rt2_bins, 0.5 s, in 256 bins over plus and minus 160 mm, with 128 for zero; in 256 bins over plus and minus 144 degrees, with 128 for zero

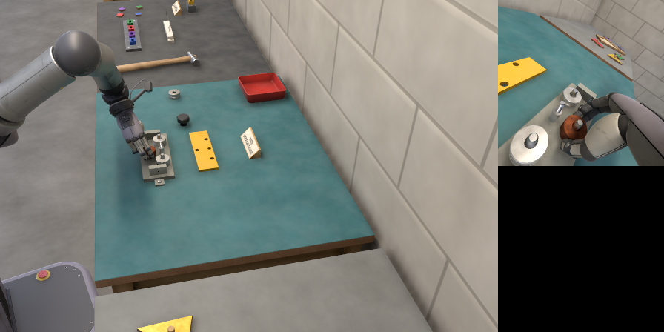R 422 -159 28, 32 -7 -95, -22 -98 0, 32, tips 13 18 105, 20 62 105, 5 62 105, -9 34 56. Base. Camera 137 -1276 830, 37 70 -60, 89 -46 1

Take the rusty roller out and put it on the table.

0 128 128 135 128 128 128 210 129 136 126 127 123 127 128 123 126 128 128 125 128 128 128
